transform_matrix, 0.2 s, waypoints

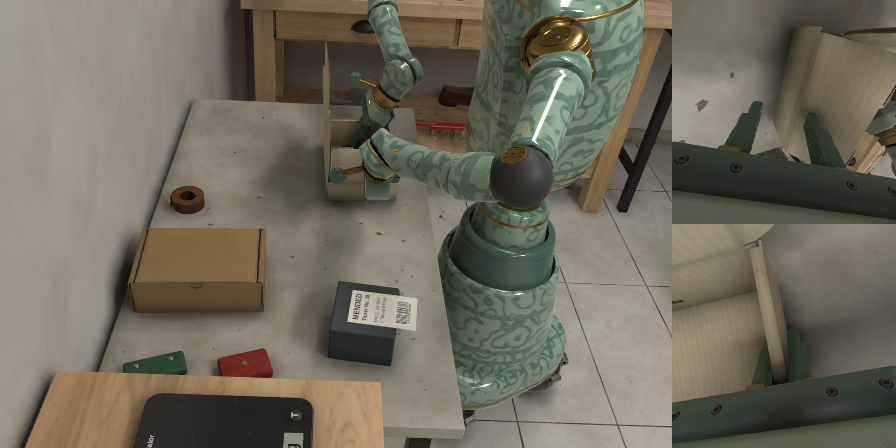R 414 -78 22, 51 3 -86, 6 -100 1, 9. L 380 204 80, 4 -61 -79, 5 -79 61, 48. Base. Camera 475 1362 911, -2 -78 -63, -100 -1 5
right matrix: 0.855 0.064 0.515 0.414 0.058 -0.998 0.027 -0.078 0.515 0.007 -0.857 0.022; gripper: 0.009
left matrix: 0.998 0.045 0.035 0.380 0.057 -0.791 -0.609 0.204 0.000 0.610 -0.793 0.080; gripper: 0.048
base: 0.000 0.000 0.000

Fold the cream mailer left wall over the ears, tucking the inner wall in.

right matrix: 0.833 0.060 0.551 0.416 0.054 -0.998 0.026 -0.078 0.551 0.008 -0.834 0.013; gripper: 0.006
left matrix: 0.998 0.051 0.027 0.382 0.057 -0.831 -0.553 0.176 -0.006 0.553 -0.833 0.083; gripper: 0.055
base: 0.000 0.000 -0.001
